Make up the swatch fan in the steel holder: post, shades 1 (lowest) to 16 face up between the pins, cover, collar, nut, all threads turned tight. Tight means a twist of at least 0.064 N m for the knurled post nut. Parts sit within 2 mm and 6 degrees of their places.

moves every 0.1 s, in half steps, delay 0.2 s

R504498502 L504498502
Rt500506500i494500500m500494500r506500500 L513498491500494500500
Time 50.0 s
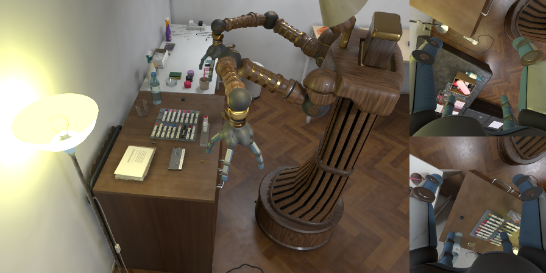C542 R516747679500600500461500408195t500390679i609500679m500609679r391500679e602689736 L527724466500600500539500592195t500610679i610500679m500390679r390500679e527670567

Rt500512500i489500500m500489500r511500500 L528498476500486500500
R502498500t500511500i489500500m500489500r511500500 L547498460500482500500
Rt500508500i489500500m500489500r511500500 L564498445500480500500e492496446
Rt500505500i489500500m500489500r511500500 L573498438500480500500e495492436
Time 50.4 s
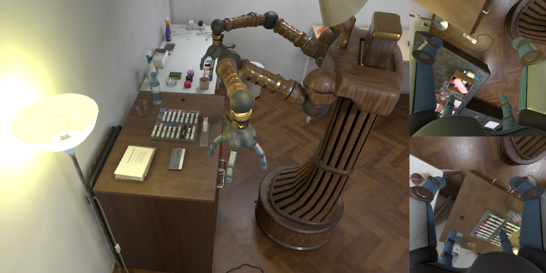C542 R516747679500600500461500408181t500400679i601500679m500601679r399500679e602689736 L531724462501600500532500595195t500610679i610500679m500390679r390500679e526670565

Rt500505500i489500500m500489500r511500500 L577498438500480500500e497494432
Rt500506500i489500500m500489500r511500500 L580498440498480500500e499496430
Rt500507500i489500500m500489500r511500500 L582498441498480500500e501496430
Rt500508500i489500500m500489500r511500500 L572498450500482500500e501498438
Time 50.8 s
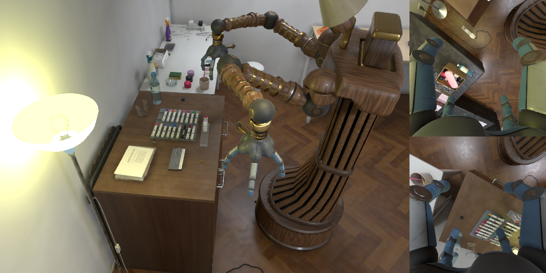C542 R516747679500600500461500408160t500408679i587500679m500587679r413500679e602689736 L546724448500600501517499598195t500610679i610500679m500390679r390500679e525668550

Rt500508500i489500500m500489500r511500500 L557498461500486500500e502500452
Rt500509500i489500500m500489500r511500500 L536498477
Rt500509500i488500500m500488500r512500500 L515498493498498498500
Rt500509500i488500500m500488500r512500500
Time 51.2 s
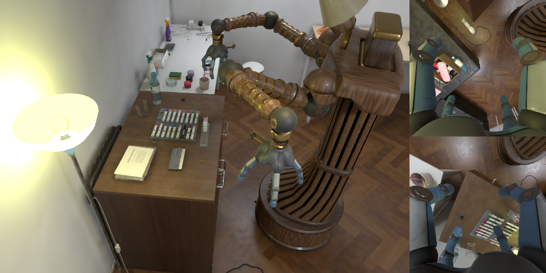C542 R516747679500600500461500408136t500418679i574500679m500574679r426500679e602689736 L560724438500600501505499600195t500610679i610500679m500390679r390500679e526666535

Rt500509500i488500500m500488500r512500500
Rt500510500i488500500m500488500r512500500
Rt500512500i487500500m500487500r513500500
Rt500512500i487500500m500487500r513500500
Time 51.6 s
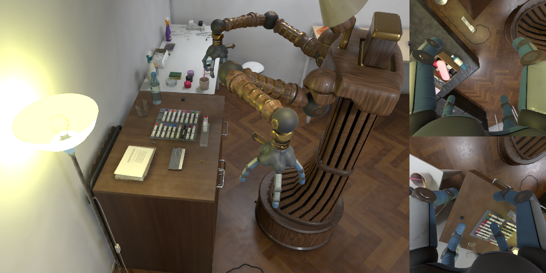C542 R516747679500600500461500408110t500430679i559500679m500559679r441500679e602689736 L560724438501600500505500600195t500610679i610500679m500390679r390500679e526667534

R506496500t500513500i487500500m500487500r513500500 L506496502
Rt500513499i487500499m500487499r513500499
R506498502t500513499i487500499m500487499r513500499
Rt500513500i487500500m500487500r513500500
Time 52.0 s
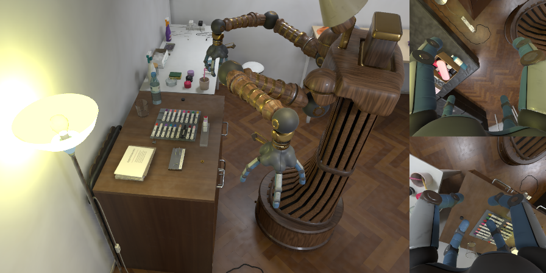C542 R516747679500600500461500408078t500446679i544500679m500544679r456500679e602689736 L561724437501600500505500600195t500610679i610500679m500390679r390500679e526667533

Rt500512500i488500500m500488500r512500500
Rt500512500i495500500m500495500r505500500
R502498502t500512500i495500500m500495500r505500500
R502490502i499500500m500499500r501500500e496494496 L504490502e498492504
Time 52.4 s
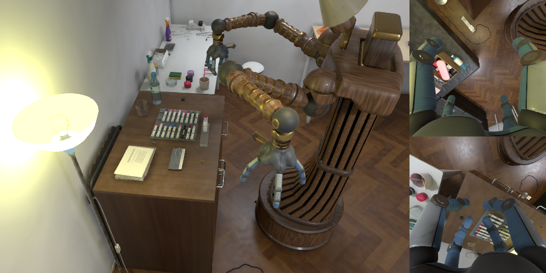C542 R516747679500600500461500408047t500462679i529500679m500529679r471500679e603689736 L561724438501600500505500600195t500610679i610500679m500390679r390500679e526667533

R502474502t500505497i487500495m500487495r513500495e496478496 L504474502e498478504
R504460502t500502500i498500500m500498500r502500500e496464496 L504458502e498464504
R504450500t500503499i496500498m500496498r504500498e496458496 L504450500e498458504
R504444500t500513494i485500491m500485491r515500491e496456496 L504444500e500456504
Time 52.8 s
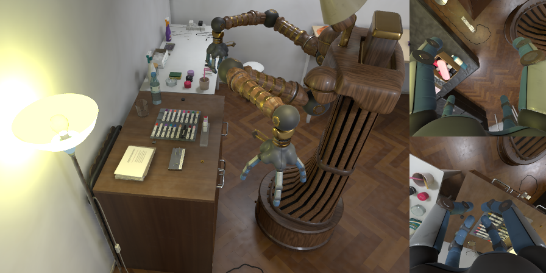C542 R516741679500600500461500408028t500473677i521500677m500521677r479500677e603684736 L561719438501600500505500600195t500610679i610500679m500390679r390500679e526662533

R504450502t500502501i503500501m500503501r497500501e496460496 L504450502e498460504
R502458502t500503499i495500498m500495498r505500498e496462496 L502456502e498462504
R502466502t500494504i511500506m500511506r489500506e496466498 L502464502e496466504
R504480500e496476498 L502480502e494478504
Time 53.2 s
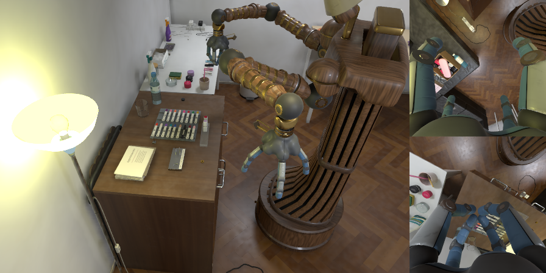C542 R516732679500600500461500408018t500479676i517500675m500517675r483500675e603676736 L561709437501600500505500600195t500610679i610500679m500390679r390500679e527654533

L504494502
hold
Ri501500500m500501500
hold
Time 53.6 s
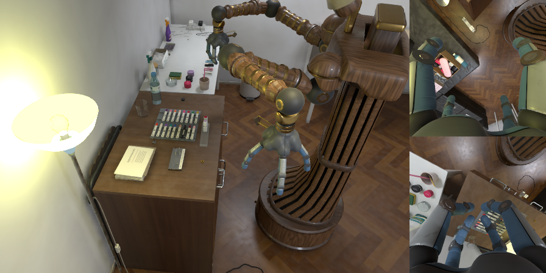C542 R516729679500600500461500408029t500475679i524500679m500524679r476500679e603671736 L561706437501600500505500600195t500610679i610500679m500390679r390500679e526648533

hold
B502501502
B509505508
B518511515
B526516522
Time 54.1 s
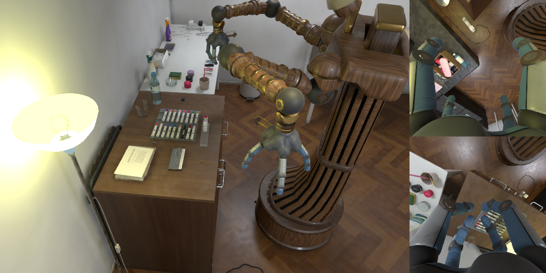C542 R516728678500600500461500408030t500475679i525500679m500525679r475500679e602671736 L561705437501600500505500600195t500610679i610500679m500390679r390500679e526648533

B532520528
B538523533
B541525536
B541526537
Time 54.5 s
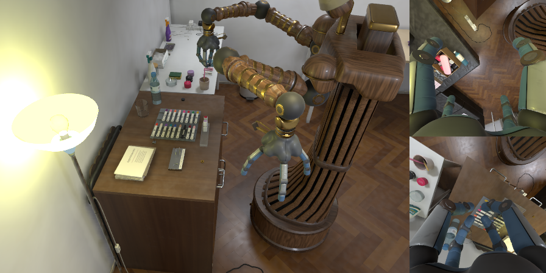C542 R498729667500600500467500406030t500475679i525500679m500525679r475500679e581671730 L559705429501600500498500600195t500610679i610500679m500390679r390500679e518649523

R506496502 B540526536
B538524533
B534521530
B527517525
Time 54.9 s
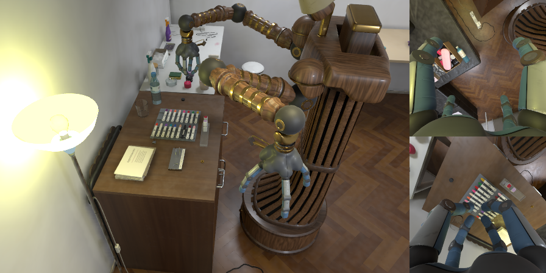C542 R470728643500600500478500402030t500475679i525500679m500525679r475500679e545671715 L556706413501600500487500599195t500610679i610500679m500390679r390500679e505648502

B520512518
B512507511
hold
hold
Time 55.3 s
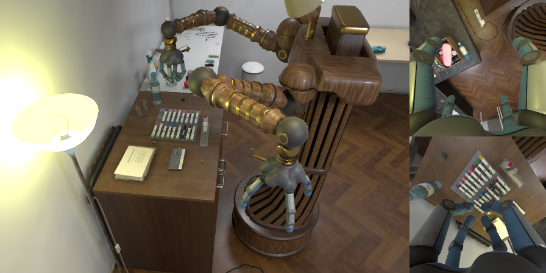C542 R452729625501600500485501401030t500475679i525500679m500525679r475500679e521671703 L555706402501600501480500598195t500610679i610500679m500390679r390500679e498648487

hold
hold
hold
hold
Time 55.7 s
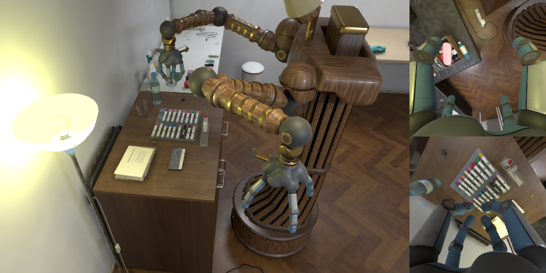C542 R451728624500600500486500401030t500475679i525500679m500525679r475500679e519671702 L557705402500600500479500598195t500610679i610500679m500390679r390500679e498648486

hold
hold
hold
hold
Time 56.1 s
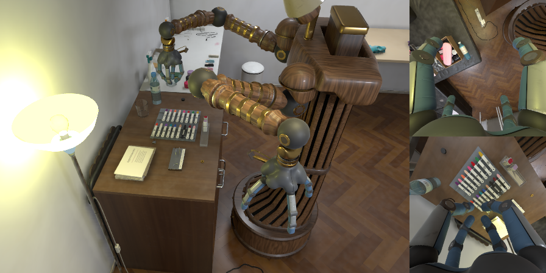C542 R450728623500600500486500401030t500475679i525500679m500525679r475500679e519671701 L556706402501600500479500598195t500610679i610500679m500390679r390500679e498648485

R500504496500516500500
R495512490500532500500
R493518485500536500500
R490520481500536500500e486504479
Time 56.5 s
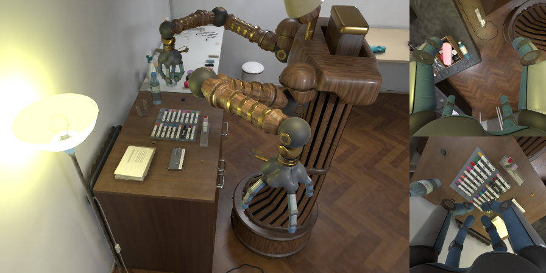C542 R451729623500600500481500402030t500475679i525500679m500525679r475500679e519671701 L556705402501600500479500598195t500610679i610500679m500390679r390500679e498648486

R488524477500536500500e484506475
R486528475500536502500e482512473
R486530473500536502500e480514470
R486530473500536500500e479514468
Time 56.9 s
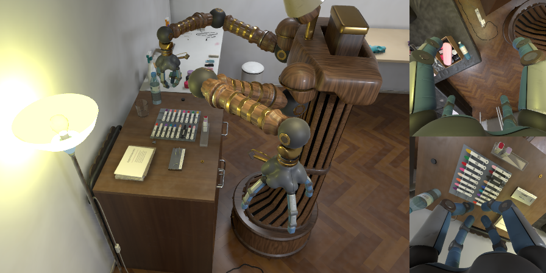C542 R447734618501600500452501412030t500475679i525500679m500525679r475500679e515672696 L556705402501600500479500598195t500610679i610500679m500390679r390500679e498648486

R486530473498536500500e479514468
R486530473498536502500
R486530473500536502500
R486530473500536500500
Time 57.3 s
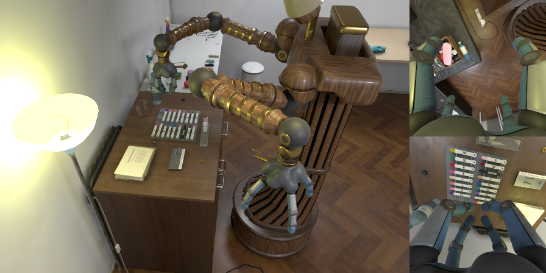C542 R444741612501600500432501427030t500475679i525500679m500525679r475500679e512674691 L556705402501600500479500598195t500610679i610500679m500390679r390500679e498648486

R486530473500536500500
R486530473500536502500
R486528473498536502500e486514469
R486528473498536502500e485514467
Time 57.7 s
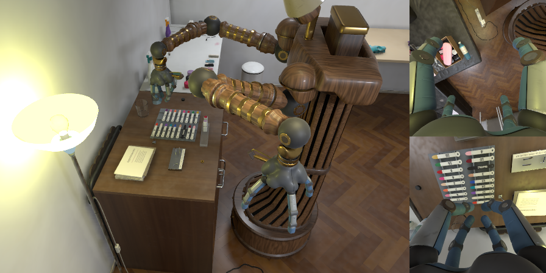C542 R440748606501600500414501449030t500475679i525500679m500525679r475500679e508678684 L556705402501600500479500598195t500610679i610500679m500390679r390500679e498648486

R486530473500536502500e485514463
R486530471500536502500
R486528473500536500500
R486530473500536500500
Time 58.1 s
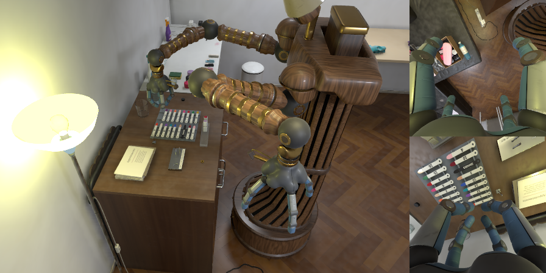C542 R436755599501600500403501475030t500475679i525500679m500525679r475500679e505680677 L556705402501600500479500598195t500610679i610500679m500390679r390500679e498648486

R486530473500536502500
R486530473498536502500
R486530473498536502500e489518461
R486530475500536502500e489516457
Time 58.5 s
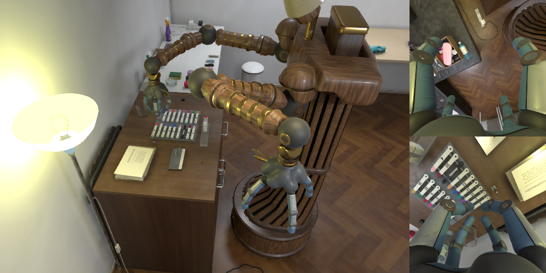C542 R432762593501600501400501503030t500475679i525500679m500525679r475500679e502685670 L556705402501600500479500598195t500610679i610500679m500390679r390500679e498648486

R486528473500536502500e491516457
R486530473500536502500
R486530473500536502500
R486530475498536502500
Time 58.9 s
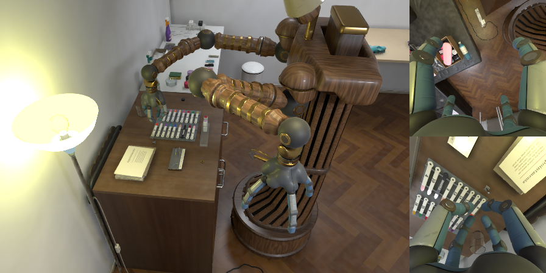C542 R428769586501600500405500531030t500475679i525500679m500525679r475500679e500688662 L556705402501600500479500598195t500610679i610500679m500390679r390500679e498648486

R488534479498536500500
R490534479500536500500
R495530484500536502500
R497524492500534502500e498514476
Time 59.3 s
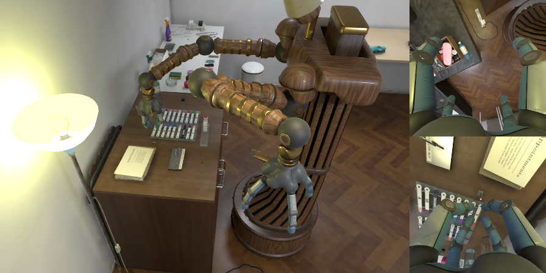C542 R424776581501600500417501556030t500475679i525500679m500525679r475500679e499693654 L556705402501600500479500598195t500610679i610500679m500390679r390500679e498648486

R500516500500528502500e499506484
R502510500500518502500
hold
R504500502500502500500
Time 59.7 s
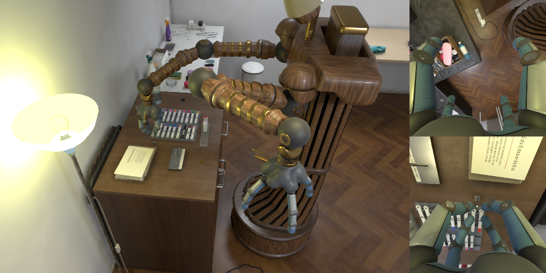C542 R423782578500600500434500575030t500475679i525500679m500525679r475500679e498696649 L556705402501600500479500598195t500610679i610500679m500390679r390500679e498648486

R504498502
hold
hold
R502498502
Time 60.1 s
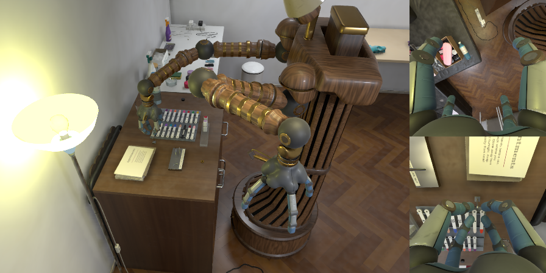C542 R423783578500600500437500578030t500475679i525500679m500525679r475500679e498696649 L556705402501600500479500598195t500610679i610500679m500390679r390500679e498648486

hold
hold
hold
hold
hold
R502498502
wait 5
R504512502498500500500
R506526502
R506534504
R504530502
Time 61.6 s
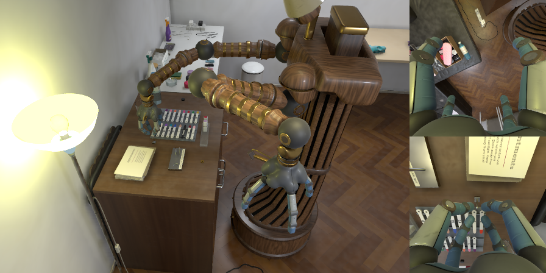C542 R423784578500600500437500578030t500475679i525500679m500525679r475500679e498697649 L556705402501600500479500598195t500610679i610500679m500390679r390500679e498648486

R502524502
R502516502
R502506502
hold
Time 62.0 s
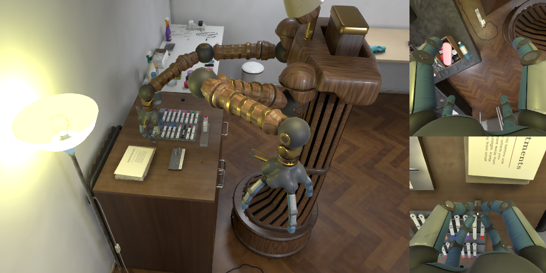C542 R423791578500600500437500578030t500475679i525500679m500525679r475500679e498702649 L556705402501600500479500598195t500610679i610500679m500390679r390500679e498648486

Rt500503500i497500500m500497500r503500500
Rt500505500i495500500m500495500r505500500
Rt500505500r506500500
Rt500505500i495500500m500495500r506500500
